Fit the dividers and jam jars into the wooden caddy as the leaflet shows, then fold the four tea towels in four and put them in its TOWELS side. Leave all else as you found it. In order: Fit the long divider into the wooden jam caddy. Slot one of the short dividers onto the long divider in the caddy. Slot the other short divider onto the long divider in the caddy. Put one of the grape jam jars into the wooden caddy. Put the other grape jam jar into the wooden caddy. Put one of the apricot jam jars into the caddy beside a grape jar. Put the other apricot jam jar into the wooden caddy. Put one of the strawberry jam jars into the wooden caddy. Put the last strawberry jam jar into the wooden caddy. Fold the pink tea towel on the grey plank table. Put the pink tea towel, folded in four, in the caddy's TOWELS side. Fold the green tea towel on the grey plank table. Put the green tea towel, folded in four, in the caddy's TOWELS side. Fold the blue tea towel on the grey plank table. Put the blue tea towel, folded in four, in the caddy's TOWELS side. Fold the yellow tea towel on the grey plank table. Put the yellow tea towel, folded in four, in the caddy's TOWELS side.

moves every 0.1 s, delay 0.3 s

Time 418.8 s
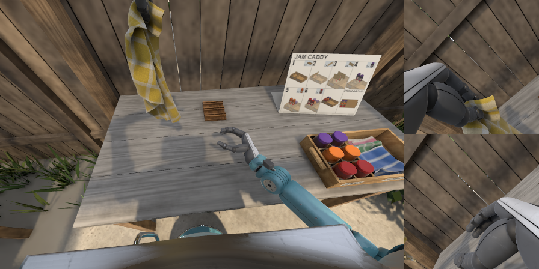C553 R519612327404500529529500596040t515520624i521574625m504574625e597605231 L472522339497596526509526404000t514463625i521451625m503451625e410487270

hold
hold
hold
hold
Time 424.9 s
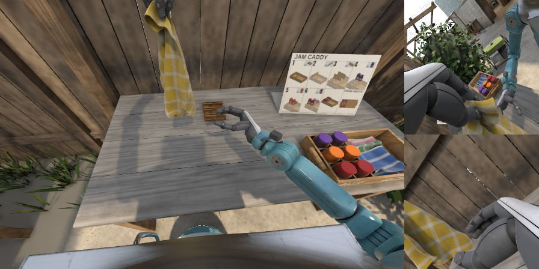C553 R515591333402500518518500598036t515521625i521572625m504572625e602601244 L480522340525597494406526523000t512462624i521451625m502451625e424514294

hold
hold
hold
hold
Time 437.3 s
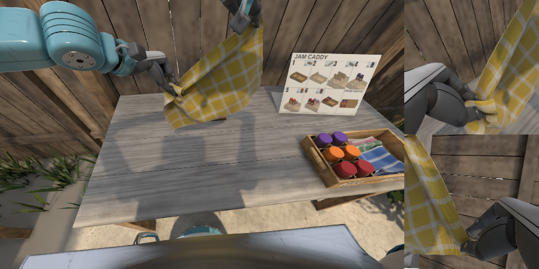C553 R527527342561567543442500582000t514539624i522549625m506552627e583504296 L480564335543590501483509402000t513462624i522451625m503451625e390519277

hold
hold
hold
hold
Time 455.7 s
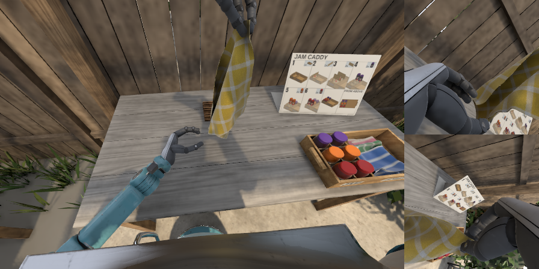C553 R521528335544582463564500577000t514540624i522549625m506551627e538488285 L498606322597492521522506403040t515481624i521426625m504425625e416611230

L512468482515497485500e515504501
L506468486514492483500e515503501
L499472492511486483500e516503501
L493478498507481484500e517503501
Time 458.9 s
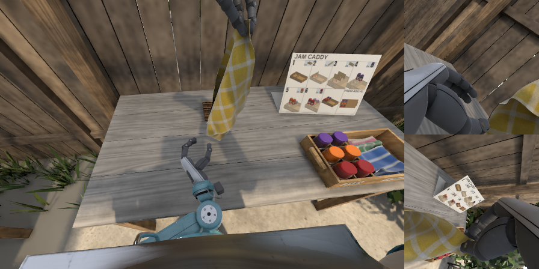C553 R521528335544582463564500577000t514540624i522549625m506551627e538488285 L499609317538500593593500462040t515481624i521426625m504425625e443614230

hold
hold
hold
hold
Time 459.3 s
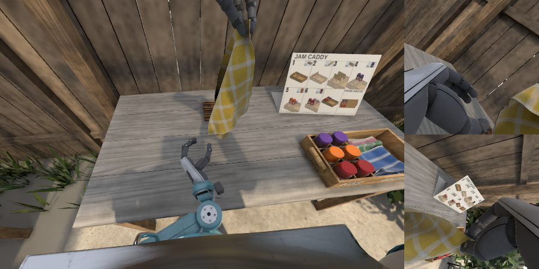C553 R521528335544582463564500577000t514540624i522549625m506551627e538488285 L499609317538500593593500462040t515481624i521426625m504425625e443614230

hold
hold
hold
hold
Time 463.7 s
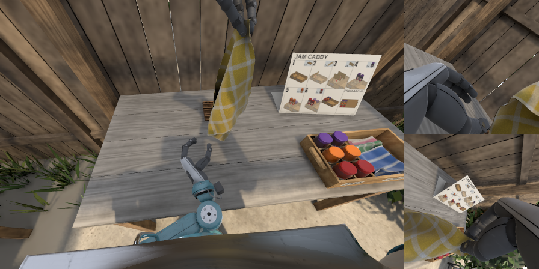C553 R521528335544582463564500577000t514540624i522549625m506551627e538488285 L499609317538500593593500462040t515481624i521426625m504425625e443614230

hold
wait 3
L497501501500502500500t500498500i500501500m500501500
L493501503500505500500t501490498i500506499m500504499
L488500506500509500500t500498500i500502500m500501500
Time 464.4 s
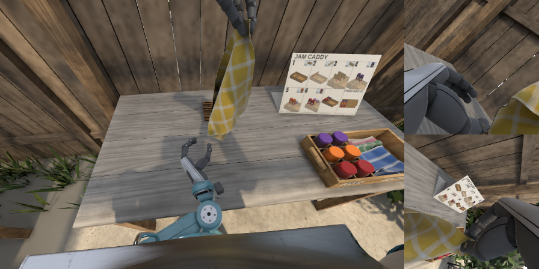C553 R521528335544582463564500577000t514540624i522549625m506551627e538488285 L499609317538500593593500462040t515481624i521426625m504425625e443614230

L485499508500512500500t501490498i500507499m500504499
L483499511500515500500t499504501i500498500m500500501
L483500513500517500500
L487499517500518500500i500497501m500499500
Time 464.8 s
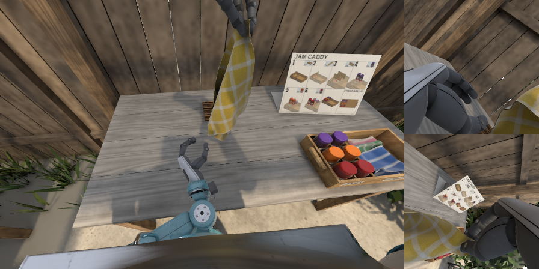C553 R521528335544582463564500577000t514540624i522549625m506551627e538488285 L497609319544500590590500456031t516475623i521429625m504428625e437614230

L491498520500517500500
L494498519500515500500t500501500
L495499516500513500500
L496499513500510500500
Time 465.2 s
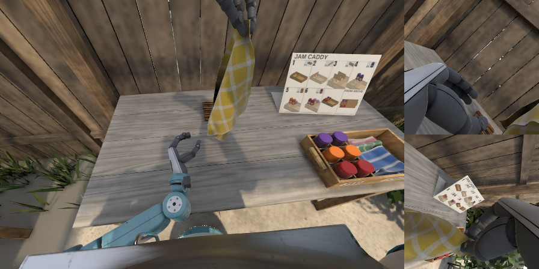C553 R521528335544582463564500577000t514540624i522549625m506551627e538488285 L491609324563500577577500437035t515478624i521428625m504428626e420611234

L497500509500507500500e488492511
L499500504e493495507
L500500501
hold
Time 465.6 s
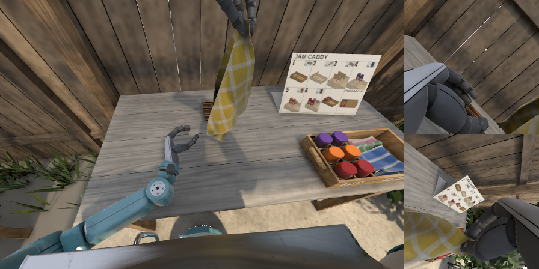C553 R521528335544582463564500577000t514540624i522549625m506551627e538488285 L490608330577500564564500423035t515479624i521428626m504428625e411607240

hold
hold
hold
hold
hold
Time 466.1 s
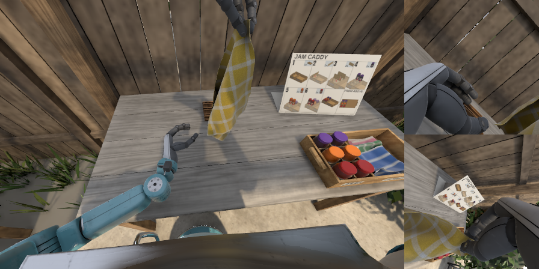C553 R521528335544582463564500577000t514540624i522549625m506551627e538488285 L490608331579500562562500421035t515479624i521428626m504428625e409606242

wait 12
L505500502500499500500
L510499503500497500500
L517498505500495500500
L522498507500494501500
L526497511500493500500
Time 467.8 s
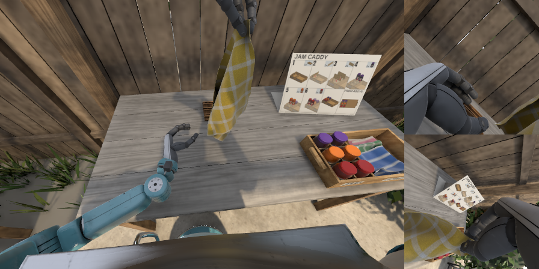C553 R521528335544582463564500577000t514540624i522549625m506551627e538488285 L490608331578500562562500422035t515479624i521428626m504428625e410606243

L527497514500493500500
L524497516
L519497516500498500500
L513499513
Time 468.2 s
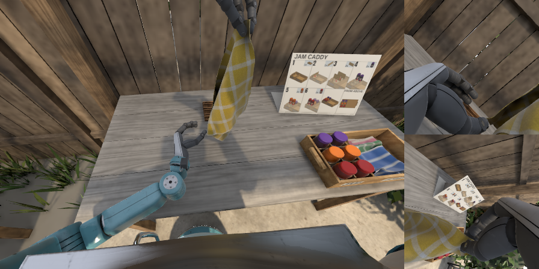C553 R521528335544582463564500577000t514540624i522549625m506551627e538488285 L499607335573500568568500427035t515479624i521428626m504428625e422609245

L509499509500499500500
hold
L501500501
hold
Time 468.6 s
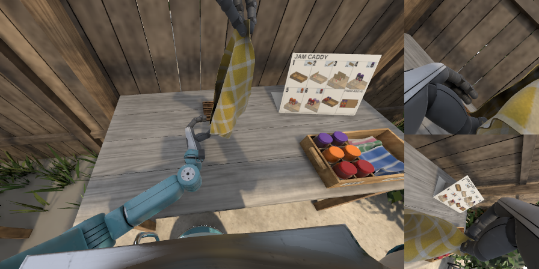C553 R521528335544582463564500577000t514540624i522549625m506551627e538488285 L507606341570499571571500430035t515479624i521428626m504428625e433610250

hold
hold
hold
hold
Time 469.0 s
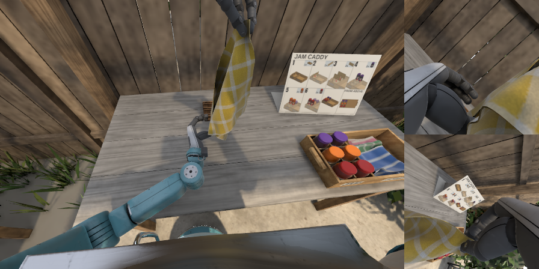C553 R521528335544582463564500577000t514540624i522549625m506551627e538488285 L508606342570500572572500430035t515479624i521428626m504428625e434610251

hold
Lt500497500i500503500m500502500
Lt500495500i500506500m500504500
hold
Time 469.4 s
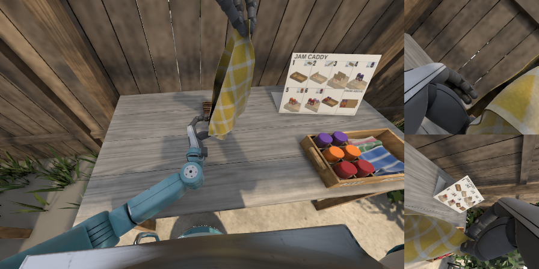C553 R521528335544582463564500577000t514540624i522549625m506551627e538488285 L508606342570500572572500430035t515479624i521428626m504428625e434610251

Lt500496500i500506500m500504500
Lt500496500i500506500m500504500
Li500506500m500504500
Lt500496500i500506500m500504500
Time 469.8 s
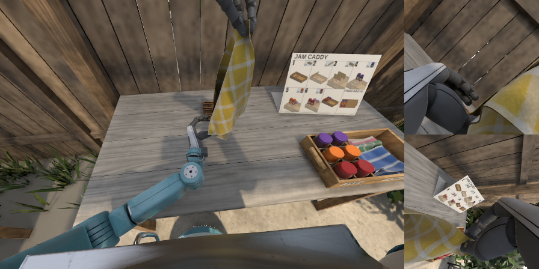C553 R521528335544582463564500577000t514540624i522549625m506551627e538488285 L508606342570500572572500430028t515475624i521433626m504431625e434610251

Lt500496500i500506499m500504500
Lt500496500i500506499m500504500
Lt500496500i500506500m500504500
Lt500496500m500504500
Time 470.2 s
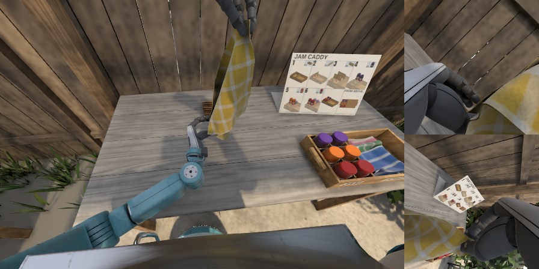C553 R521528335544582463564500577000t514540624i522549625m506551627e538488285 L508606342570500572572500430018t515471624i521440626m504436625e434610251

Lt500496500i500504500m500504500
Lt500496500i500504500m500504500
Lt500496500i500505499m500504500
Lt500496500i500505499m500504500
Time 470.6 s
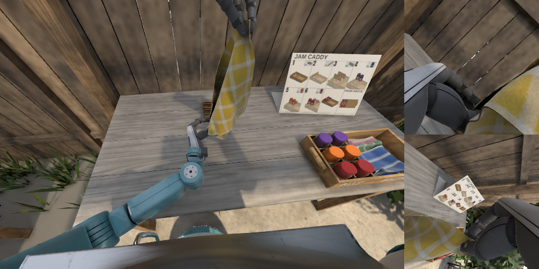C553 R521528335544582463564500577000t514540624i522549625m506551627e538488285 L508606342570500572572500430008t515466624i521446626m504440625e434610251

Lt500495500m500505500
Lt500494500m500505500
Lt500492500m500505500
Lt500497499i500503499m500506500
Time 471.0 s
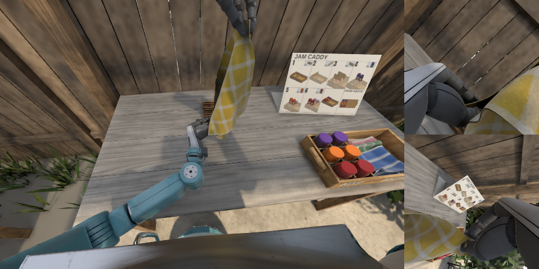C553 R521528335544582463564500577000t514540624i522549625m506551627e538488285 L508606342570500572572500430001t515463625i521449626m504445625e434610251

Lt500490497i499507498m500503499
Lt502476491i498516494m500507496
Lt504464483i497522489m501510493
Lt505461480i497525487m501511493
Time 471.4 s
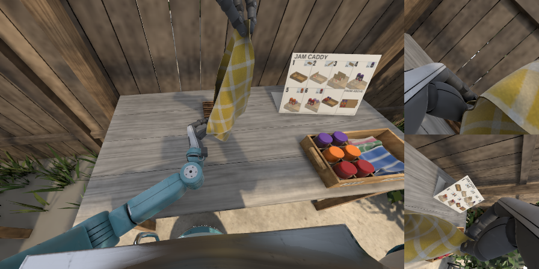C553 R521528335544582463564500577000t514540624i522549625m506551627e538488285 L508606342570500572572500430000t515462626i521449626m504449626e434610251

hold
hold
hold
hold
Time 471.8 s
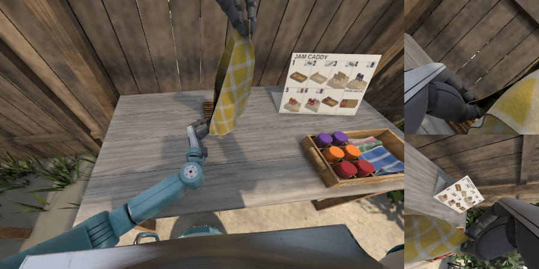C553 R521528335544582463564500577000t514540624i522549625m506551627e538488285 L508606342570500572572500430000t516461626i521450626m506449626e434610251

hold
hold
hold
hold
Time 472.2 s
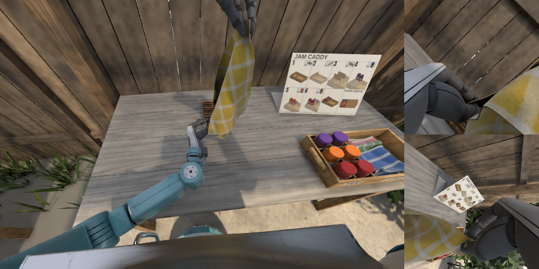C553 R521528335544582463564500577000t514540624i522549625m506551627e538488285 L508606342570500572572500430000t516461626i522450626m507449626e434610251

hold
hold
hold
hold
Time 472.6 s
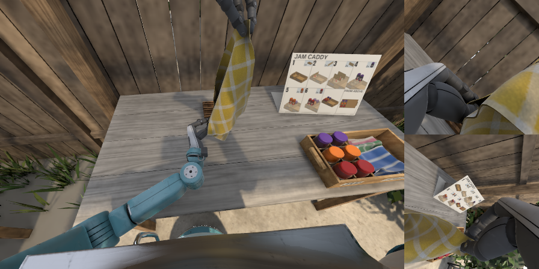C553 R521528335544582463564500577000t514540624i522549625m506551627e538488285 L508606342570500572572500430000t516461626i522450626m507449626e434610251

hold
hold
hold
hold
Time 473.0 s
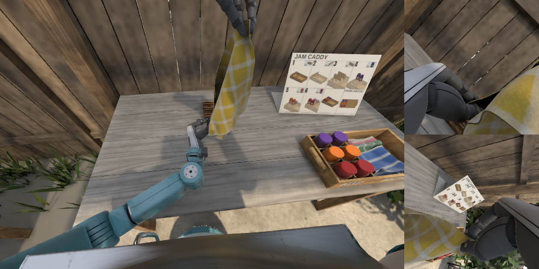C553 R521528335544582463564500577000t514540624i522549625m506551627e538488285 L508606342570500572572500430000t516461626i522450626m507449626e434610251

hold
hold
hold
hold
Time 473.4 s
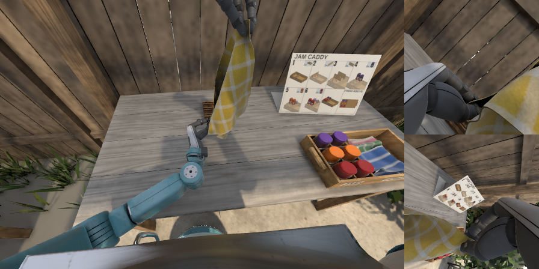C553 R521528335544582463564500577000t514540624i522549625m506551627e538488285 L508606342570500572572500430000t516461626i522450626m507449626e434610251

hold
hold
hold
hold
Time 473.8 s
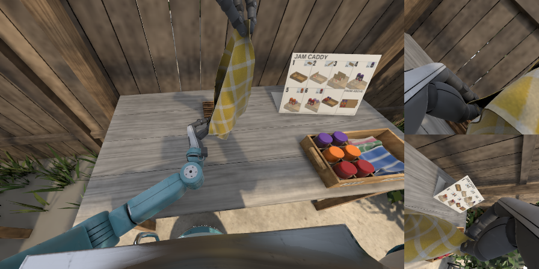C553 R521528335544582463564500577000t514540624i521549625m506551627e538488285 L508606342570500572572500430000t516461626i522450626m507449626e434610251

hold
hold
hold
hold
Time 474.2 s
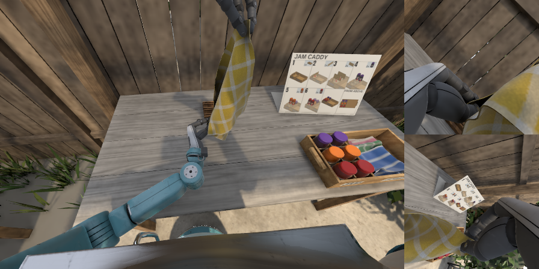C553 R521528335544582463564500577000t514540624i522549625m506551627e538488285 L508606342570500572572500430000t516461626i522450626m507449626e434610251

hold
R501502499500499501500 L499500500500502500500
R502503499501498501500 L498500500500504499500
R504504499501498502500e513497502 L496499501501508498500
R505505499502497503500e517497503 L495499501501510497500
R506508499502495503500 L494499502502513497500
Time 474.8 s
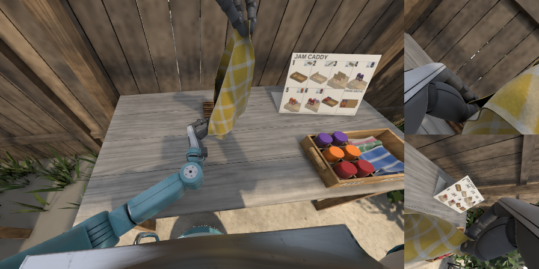C553 R522528335544582463564500577000t514540624i522549625m506551627e539488285 L508606342570500571571500430000t516461626i522450626m507449626e434609251

R506508498502494503500 L494499502502515496500
R506508497502495504500 L494498502502515496500e475489508
R507509497502495504500 L494498502503515496500
R508509498502495504500 L494499502503515496500
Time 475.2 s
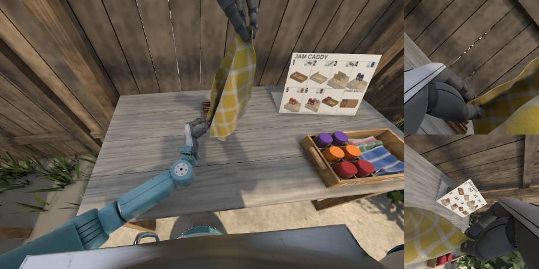C553 R523531335543584468560500580000t514540624i521549625m506551627e545486285 L506605342579496561561499421000t516461626i522450626m507449626e426608252

R507509498502494504500 L494499502502515496500
R507508498502494504500 L494499501502516497500
R507509498502494504500 L493498502502516497500
R507509498502495504500 L492498501501515499500
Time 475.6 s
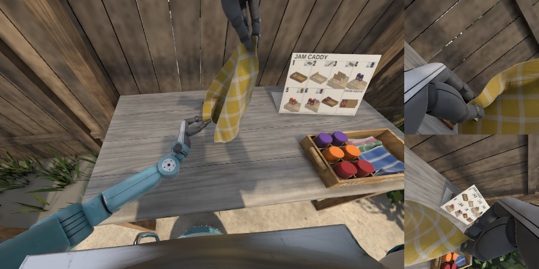C553 R526535334541587474553501585000t514540624i521549625m506551627e553483284 L504605342590489542542499409000t516461626i522450626m507449626e417604255

R507509498502495504500 L490496500500514501500
R507508498502494504500 L487494498500514504500t504463481
R507508497502494504500 L484492497499514506500
R507509497502495504500 L483491496499514508500
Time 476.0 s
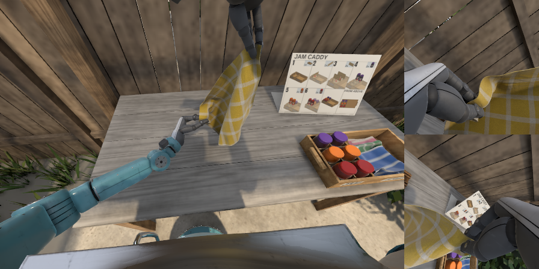C553 R529539334538590480546501589000t514540624i521548625m506551627e561482283 L502604342597485521521501402000t516461625i522450626m507449626e410597262

R507510498502495504500 L484491496499513509500
R508510498501495504500 L486491495500510511500
R508510497501495505500 L488490494500506512500
R508510496501495505500e524508501 L491488492500503514500
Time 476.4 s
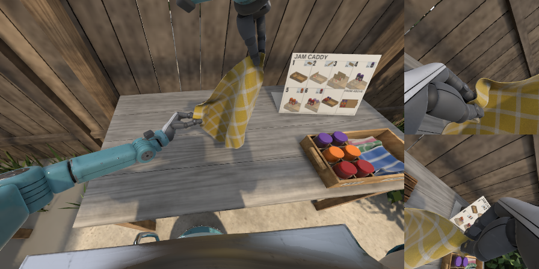C553 R532542333534593485538500592000t514540624i521548625m506551627e569482282 L496602340600493502502501400000t516460625i522450626m507449626e399582271

R508510497501494505500e525511503 L493486491501501515500
R509511497501495505500e524510501 L494486491501501516500
R509511497501495505500 L494487491501501516500
R509511496501495505500 L494487491502501516500
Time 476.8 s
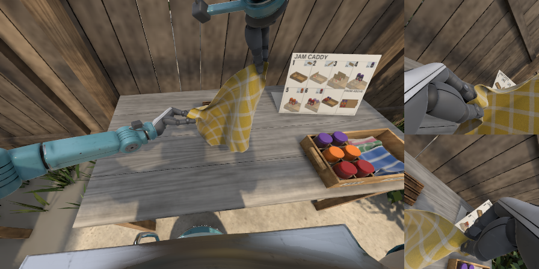C553 R535547332529595490531501595000t514540624i521548625m506551627e578484282 L490598337599511492492500400000t516460625i522450626m507449626e391569273

R508511497501495505500 L494487491502501516500
R509511497501495505500 L494487491501500516500
R509511497501495505500 L495487491501500515500
R509511496501495505500 L495488491501500515500
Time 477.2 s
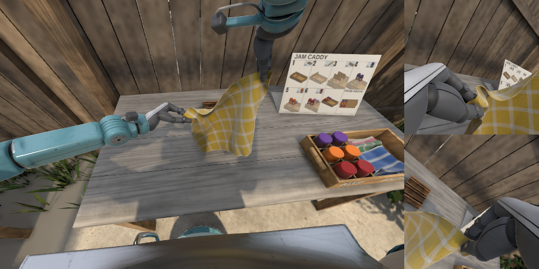C553 R538551330523597493524501597000t514539624i521548625m506551627e587488282 L488594334594533492491500400000t515460625i522450626m507449626e385565269

R508511496501495505500 L495487491501501516500
R509511497500495505500 L494487492501500516500
R509511497500495505500 L494488492501500516500
R509511497501495505500 L495489492501499516500
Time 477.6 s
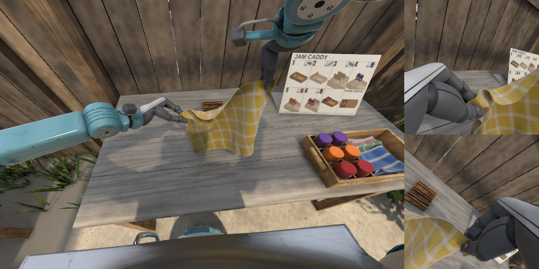C553 R541556329516599496517501599000t513539624i521548625m506551627e596492280 L485589330584553493491500400000t515460625i522450625m507449626e382560268

R508511496501495505500 L495490492501498516500
R508512497501495505500e522522495 L495490492500497515500
R509511497501495505500e523525494 L494490493500497515500
R509511497501496506500 L495490493500496515500
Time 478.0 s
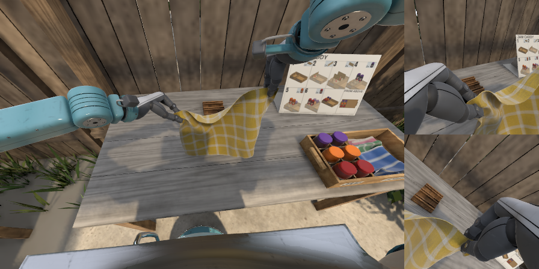C553 R545561328509600498509501600000t513539624i521547625m506551627e605497277 L482585327570571494492500400000t515460625i522451625m507449626e381553270

R509511497500496506500 L495490493500496516500
R509511497500496505500 L495491492499496516500
R509512497500496505500 L495491492499496516500
R509512497500496506500 L495491493500496516500
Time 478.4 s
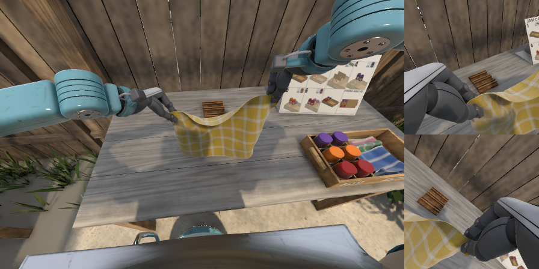C553 R548565326502600500502500600000t513539624i521547625m506551627e614506274 L479581324553585498497499400000t515460625i522451625m507449626e384546274

R509511497500496506500 L495491493500496515500
R508509497500496506500e514523487 L495493494500497513500
R506508497500497505500e512522489 L496494495499498512500
R505506498500498503500 L497495496499498509500
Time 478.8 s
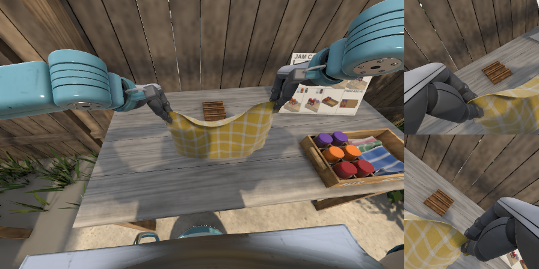C553 R551570325494600499496500600000t513539624i521547625m506551627e622514269 L476577321533595500504499400000t515460625i522451625m507449626e389539280

R504504499500499502500 L499497497500498506500
L499499499
R500501500
hold
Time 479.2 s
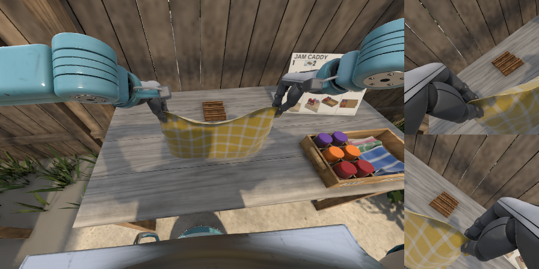C553 R554574324487599499492500600000t513539624i521547624m506551627e627522264 L473575319516599501508500400000t515460625i522451625m507449626e394533284

hold
hold
hold
hold
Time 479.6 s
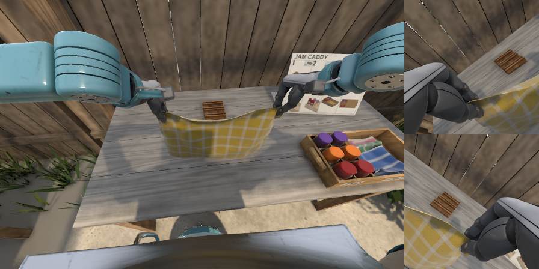C553 R554574324486599499492500600000t513539624i521547624m506551627e627523264 L473575318514599501509500400000t515460625i522451625m507449626e395532285

hold
hold
hold
hold
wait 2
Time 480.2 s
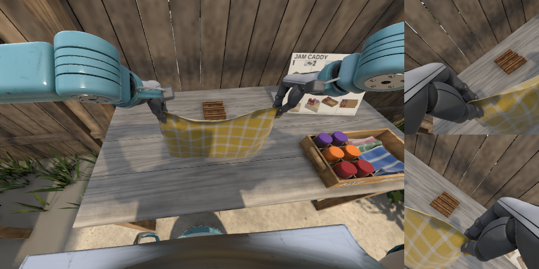C553 R554574324486599499492500600000t513539624i521547624m506551627e627523264 L473575318514599501509500400000t515460625i522451625m507449626e395532285

hold
R500504500500500498500 L500504499500500502500
R501509501500500496500 L499508499499500504500
R502514502500500494500 L498514499499500506500
R502518503501500493500 L498518501499500508500
R501523506500500493500 L498523504499500508500e509504507
R501525511499500494500 L498525509498500506500
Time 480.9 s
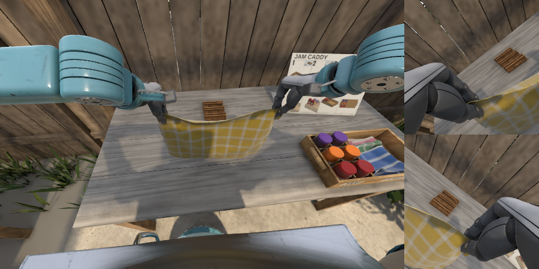C553 R554576324489599499492500600000t513539624i521547624m506551627e627523265 L473576318511599501509500400000t515460625i522451625m507449626e396533286

R500525517498500496500e490505519 L497525515497500503500
R499525520498500498500e489506519 L497524520497500501500
R498525521498500499500e488506519 L498524522497500500500
R498524522498500500500 L498525522497500500500
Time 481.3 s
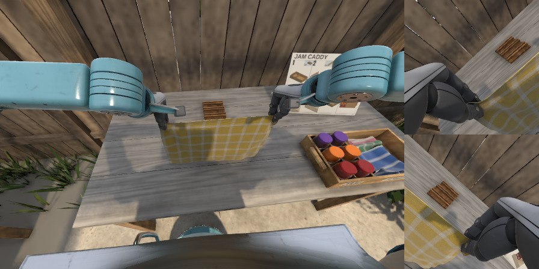C553 R555585327498600499492501600000t513540624i521547625m506551627e623523271 L471585320501600499509499400000t515460625i522451625m507449626e399535288

R498523523498500500500 L497524523
R499523523498500500500 L497523523499500500500
R499523523 L498523523499500500500
R498523523499500500500 L498524523
